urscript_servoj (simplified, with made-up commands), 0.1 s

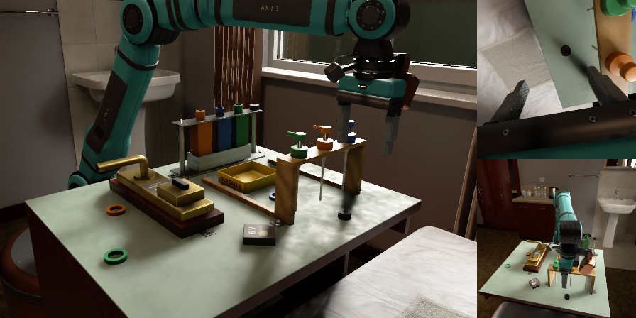R joints -11 25 68 0 87 -73, 889 165 166, 0 0 -100, -100 10 0, 88. Camera 1263 -513 386, -68 65 -33, 69 73 1
servoj([-0.1977, 0.4346, 1.1917, -0.0029, 1.5158, -1.2743])
rq_move(52)

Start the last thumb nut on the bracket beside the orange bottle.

servoj([-0.1974, 0.4378, 1.2897, -0.0027, 1.4165, -1.2750])
rq_move(45)
